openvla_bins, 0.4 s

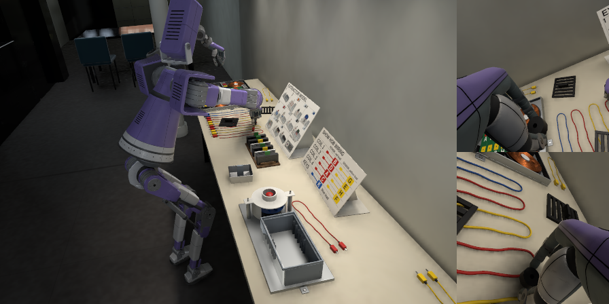R 165 -188 2061, 6 87 49, 33 -48 81, 19, tips 15 23 124, 15 71 125, 7 44 74, -10 40 66. L -55 -543 2003, 7 87 49, -88 28 -37, 12, tips 16 -27 124, 16 -63 126, 7 -45 63, -10 -42 56. Base. Camera 883, -6 -87 -49

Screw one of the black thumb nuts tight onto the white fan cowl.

128 128 128 128 128 128 33 128 131 128 128 124 128 128 128 128 128 128 128 128 128 128 128 128 128 0 128 128 128 128 128 128 128 128 128 128 128 128 128 128 128
